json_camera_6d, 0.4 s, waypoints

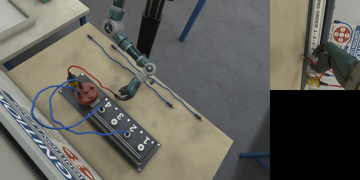R -87 23 943, -88 21 42, -4 86 -52, 28, tips 15 26 124, 23 70 125, 6 69 125, -10 41 66, -21 39 59. Base. Camera 930, 12 -42 -90
{"arm": {"position": [-0.087, 0.023, 0.943], "rotation": [0.469, 0.473, 0.746, -0.043, 0.855, -0.516], "gripper": 0.028, "thumb": [0.015, 0.026, 0.124], "index": [0.023, 0.070, 0.125], "middle": [0.006, 0.069, 0.125], "ring": [-0.010, 0.041, 0.066], "little": [-0.021, 0.039, 0.059]}, "base": [0.000, 0.000, 0.000]}

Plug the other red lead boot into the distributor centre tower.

{"arm": {"position": [-0.099, 0.031, 0.959], "rotation": [0.484, 0.467, 0.740, -0.034, 0.855, -0.517], "gripper": 0.031, "thumb": [0.015, 0.024, 0.124], "index": [0.023, 0.070, 0.125], "middle": [0.006, 0.070, 0.125], "ring": [-0.010, 0.040, 0.066], "little": [-0.021, 0.038, 0.059]}, "base": [0.000, 0.000, 0.000]}
